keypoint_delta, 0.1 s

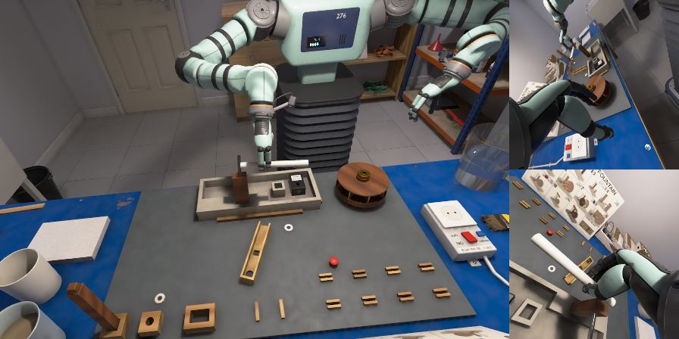R -4 456 544, -2 100 -1, -10 -1 -99, 9, tips 12 28 104, 19 49 105, 4 50 105. L 457 439 710, -1 100 0, 92 1 40, 56, tips 13 -5 105, 18 -74 105, 4 -73 105. Base. Camera 650, -5 66 75, 100 7 0

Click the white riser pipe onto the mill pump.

R498501499500500491502500509t505532484i497480490m500488494 L498500499501500500501500500t500500500i500500500m500500500 B491519500
